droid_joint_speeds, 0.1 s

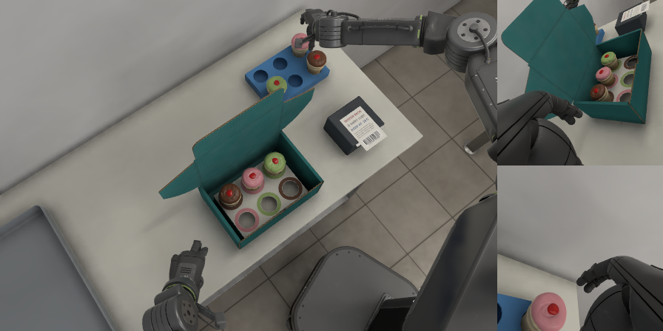R joints 84 53 -104 71 45 -58 86, 638 -459 149, 8 -9 -99, 68 -72 12, 69, tips 13 -1 105, 20 81 105, 6 80 105, -8 34 55, -18 33 50. L joints 107 66 -116 105 115 -46 -35, 499 239 238, 0 0 -100, -47 88 0, 79, tips 13 7 104, 20 -85 106, 5 -85 106, -8 -34 56, -18 -32 50. Torso joints 860. Base. Camera 371 253 1139, 18 -28 -94, -83 -55 1

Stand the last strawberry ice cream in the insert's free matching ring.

[-0.22, -0.22, 0.04, -0.48, 0.02, 0.27, -0.06, 0.15, 0.000, 0.000, 0.000, 0.000, 0.000, 0.000, 0.000, 0.000, 0.000, 0.000, 0.000, 0.000, 0.000, 0.000, 0.000, 0.00, 0.00, 0.00, 0.01, 0.00, 0.00, 0.00, 0.02, 0.000, 0.000, 0.000, 0.000, 0.000, 0.000, 0.000, 0.000, 0.000, 0.000, 0.000, 0.000, 0.000, 0.000, 0.000, 0.000, 0.000, 0.000, 0.00]
